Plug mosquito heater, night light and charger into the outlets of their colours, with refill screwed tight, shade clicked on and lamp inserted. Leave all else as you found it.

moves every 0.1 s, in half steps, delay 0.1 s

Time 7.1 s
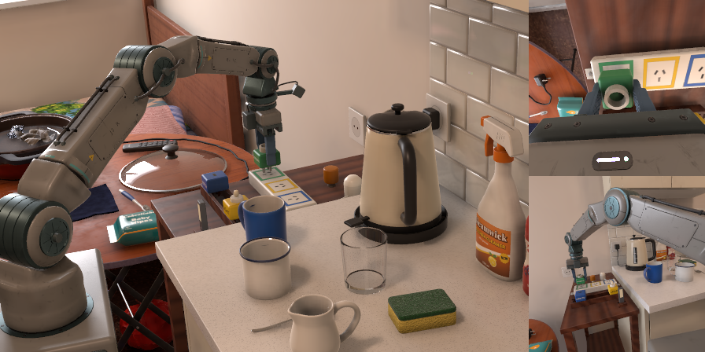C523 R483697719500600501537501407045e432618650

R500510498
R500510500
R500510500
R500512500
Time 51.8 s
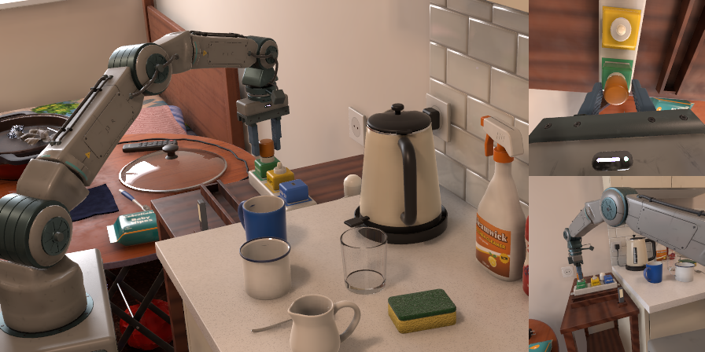C523 R483691719500600500420500440045e430618651

R502500500500390500500
R500500500500390500500
R500500500500390500500
R500498500500390500500
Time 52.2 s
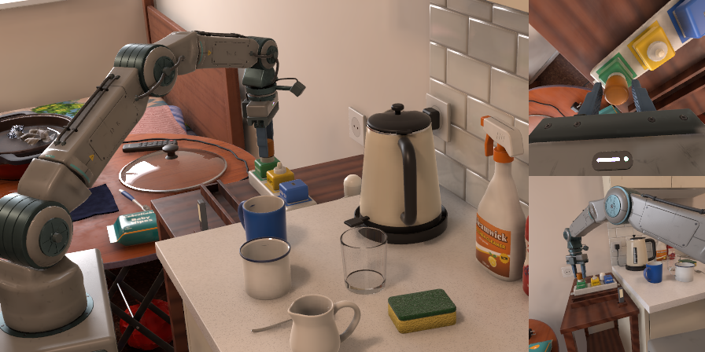C523 R483692719500600500488500401045e433618649

R500500498500390500500
R500500498500388500500
R500500500500388500500
R500500500498390500500
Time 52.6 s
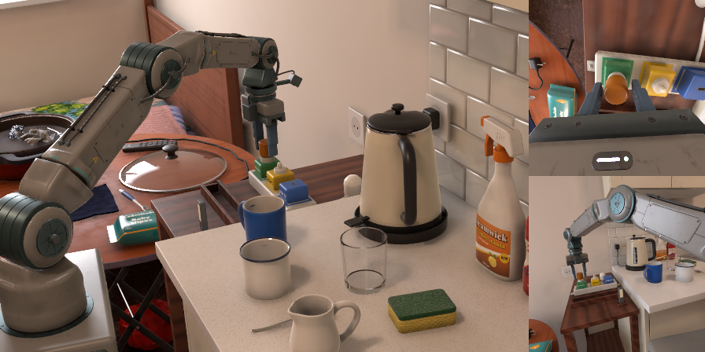C523 R483691719500600500563500422045e436617646

R500500500498390500500
R500500500500390500500
R500500498500390502500
R500500498500390500500
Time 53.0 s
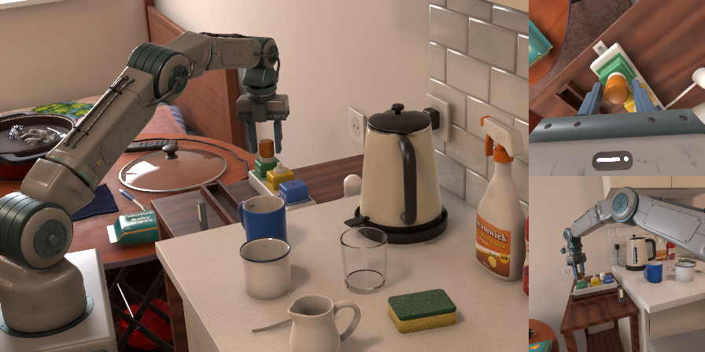C523 R483691719500600500600500490045e439618645

R500500500500390500500
R500498500500390500500
R500500500500390500500
R500500500500388500500
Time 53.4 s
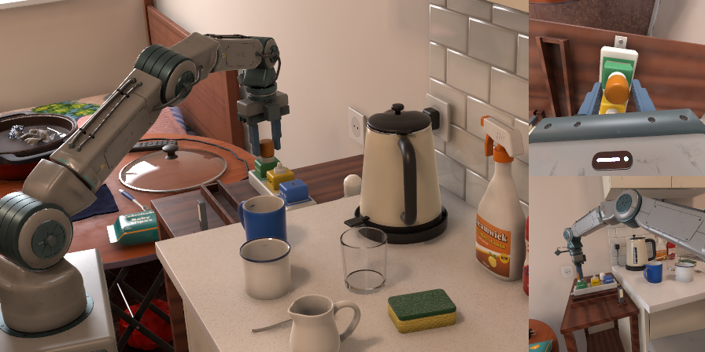C523 R484691719500600500577500564045e442619643

R500500498500388500500
R500500500500402500500
R500500500500424500500
R500500500500450500500
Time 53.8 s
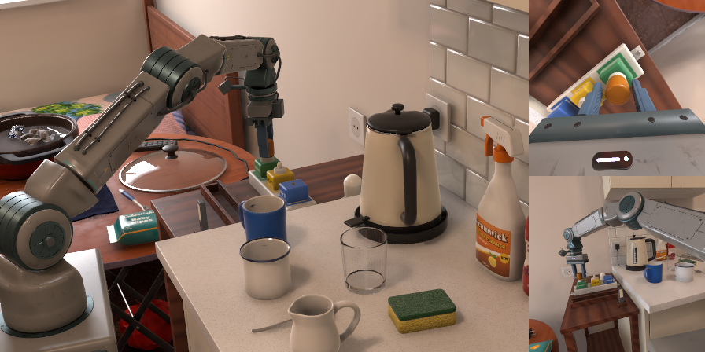C523 R483691719500600500513500599045e445620641

hold
R500500498500494500500
hold
R500500500500500500484
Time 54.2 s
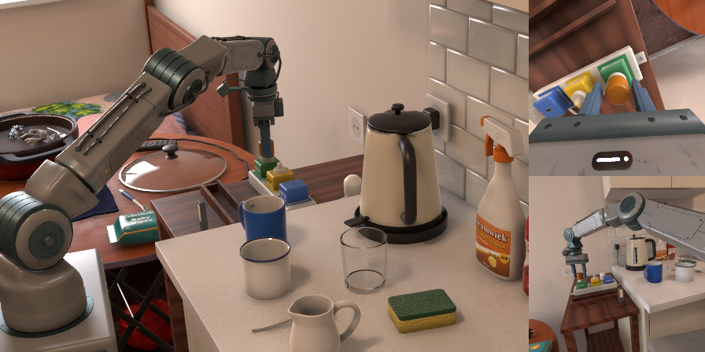C523 R483691719500600500497500600045e446621641

hold
hold
hold
R500500500500514500495
R500500500500536500500
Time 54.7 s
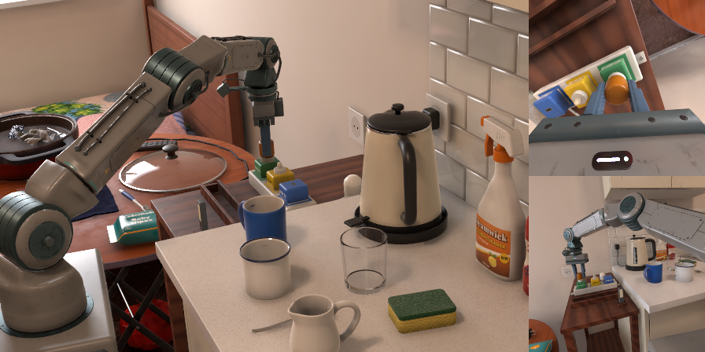C523 R484691719500600500497500600033e446621641

R500500500500564500500
R500500500500588500500
R500500500500604500500
R500500500500610500500
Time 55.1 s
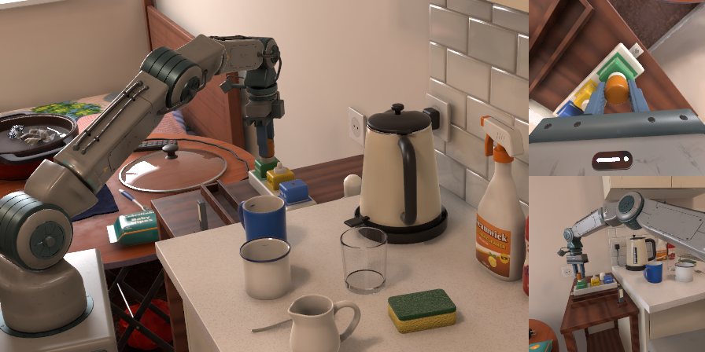C523 R483691719499600500538500592033e444620642

R500500500500610498500
R500500500500610498500
R500500500500610500500
R500500500500612500500
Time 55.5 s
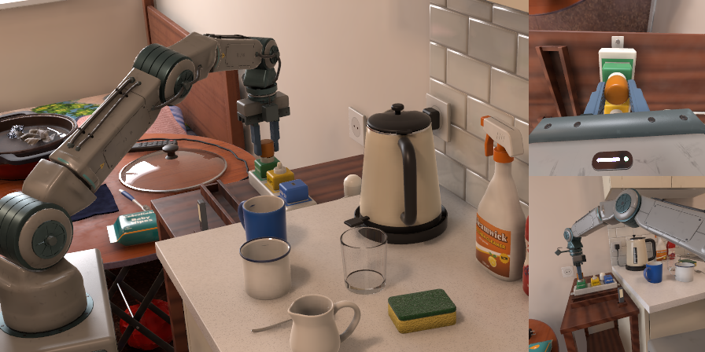C523 R483692719499600500588500547033e441619643

R500500500500612500500
R500500500498610500500
R500500500498610500500
R500500500500610500500
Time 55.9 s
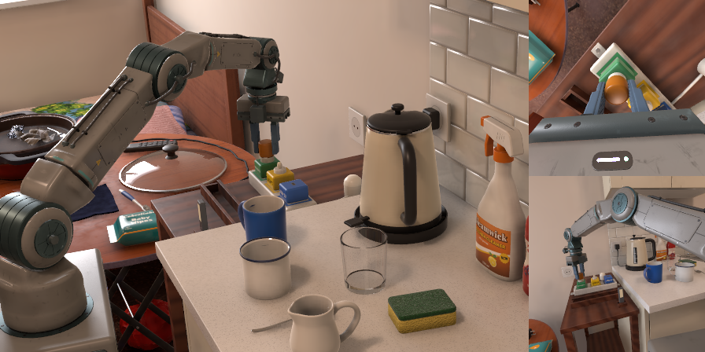C523 R483692719499600500592501460033e438618645

R500500498500610498500
R500500498500610500500
R500500498500610500500
R500500498498610500500
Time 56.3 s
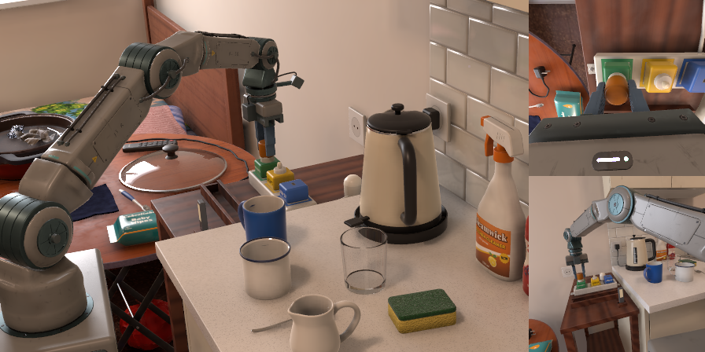C523 R483692719500600500535501406033e435617647

R500500500498612500500
R500500498498612500500
R498500498500610500500
R498500498500610500500
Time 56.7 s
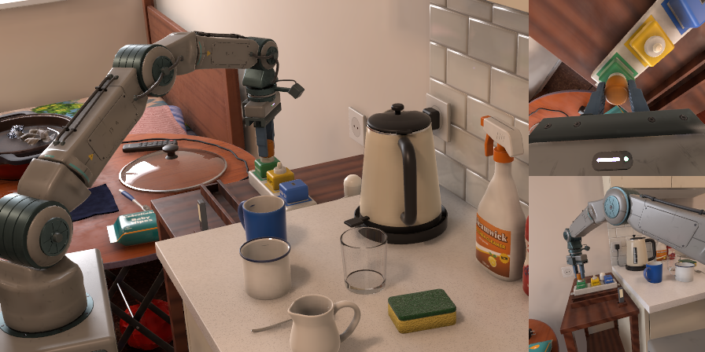C523 R484692719500600500457500410033e432618650

R498500498500604500500
R498498498498594502500
R498498498500580502500
R498498500500568502500
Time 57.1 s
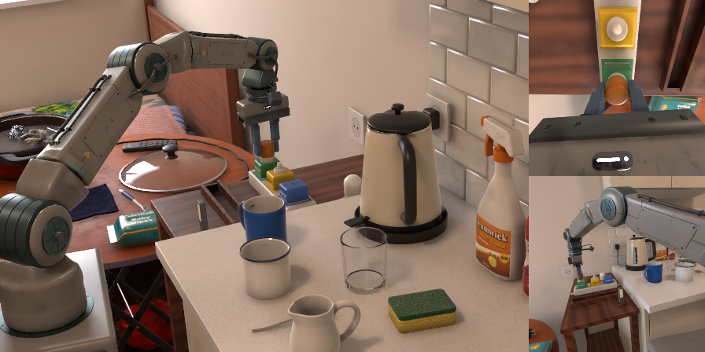C523 R484692719500600500408500462033e429618652

R498500500500556500500
R498500500500542500500
R498500498500528500500
hold
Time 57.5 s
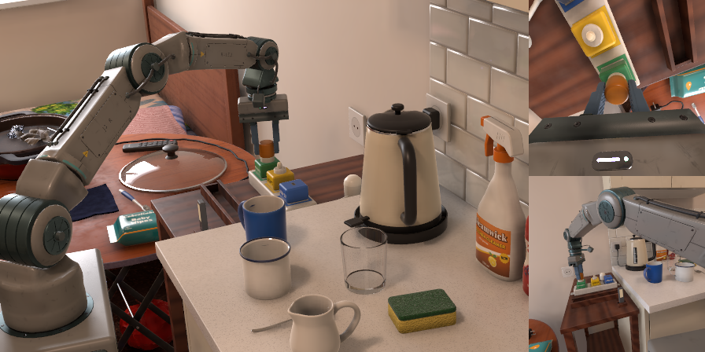C523 R484692719500600500400500500034e428619653

hold
hold
R498500500500502500516
hold
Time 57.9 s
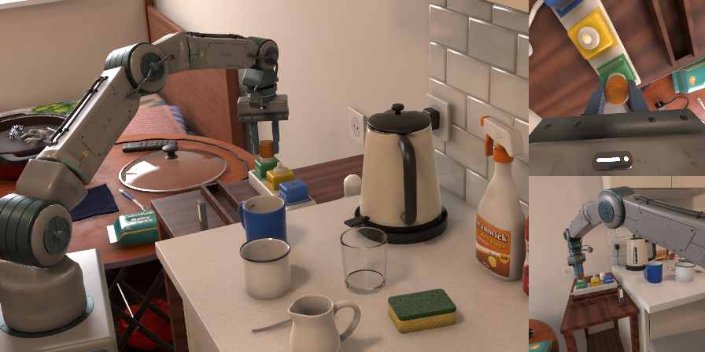C523 R484692719500600500400500505033e427619653

hold
hold
R502498498
R502494498498496500500
R502478498498482498500
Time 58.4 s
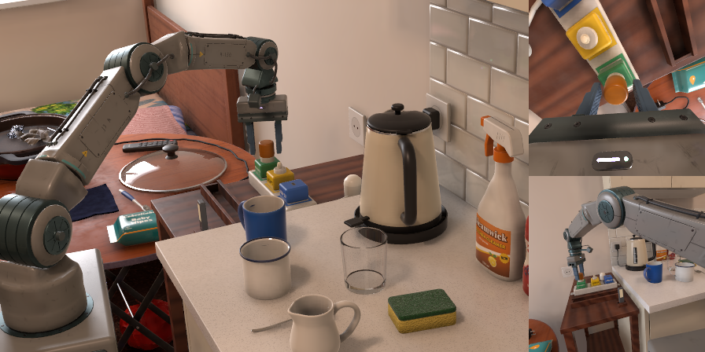C523 R483692719500600500400500506049e427619653

R500454498499462496500
R517444492499442494500
R547454480495422493500
R573478472493410491500
